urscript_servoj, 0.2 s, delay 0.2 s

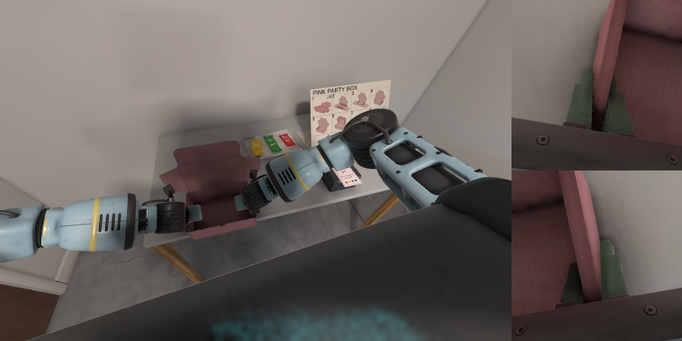R joints 94 21 -124 97 42 -58 105, 481 -112 799, 44 -2 -90, -6 -100 0, 9. L joints 92 26 -118 102 37 -60 98, 483 108 821, 49 -3 -87, -6 -100 0, 9. Torso joints 495. Base. Head -17 49. Camera 116 -24 1417, 63 -19 -75, -30 -96 0
servoj([1.6356, 0.3685, -2.1663, 1.6994, 0.7363, -1.0069, 1.8370]) # right
rq_move(235) # right
servoj([1.5972, 0.4500, -2.0645, 1.7753, 0.6397, -1.0427, 1.7087]) # left
rq_move(234) # left
set_torso([0.495])
set_base([0.000, 0.000, 0.0000])
set_head([-0.3000, 0.8508])

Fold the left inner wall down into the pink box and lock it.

servoj([1.6131, 0.3675, -2.1790, 1.6989, 0.6563, -1.0117, 1.8795]) # right
rq_move(255) # right
servoj([1.5481, 0.4286, -2.0884, 1.6889, 0.6076, -0.9861, 1.7170]) # left
set_torso([0.494])
set_base([0.000, 0.000, -0.0004])
set_head([-0.2976, 0.8503])
